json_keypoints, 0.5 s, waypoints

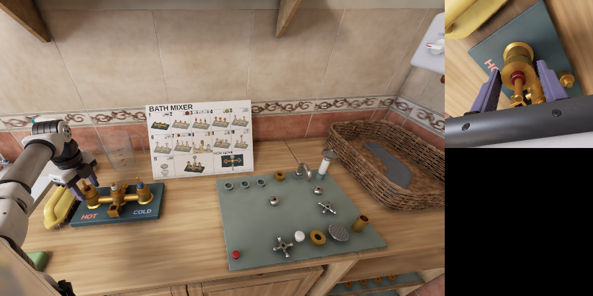R 417 632 972, 0 0 -100, 97 26 0, 50. Base. Head 28 37. Camera 247 41 1472, 70 37 -61, 47 -88 0
{"arm": {"points": [417.1, 631.8, 1091.9, 383.2, 622.8, 971.9, 450.9, 641.1, 971.9]}, "base": [0.0, 0.0, 0.000], "head": [0.487, 0.651]}

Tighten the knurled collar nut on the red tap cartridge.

{"arm": {"points": [417.3, 632.1, 1092.1, 411.3, 597.6, 972.1, 422.7, 666.7, 972.1]}, "base": [-0.1, -0.1, 0.000], "head": [0.486, 0.651]}
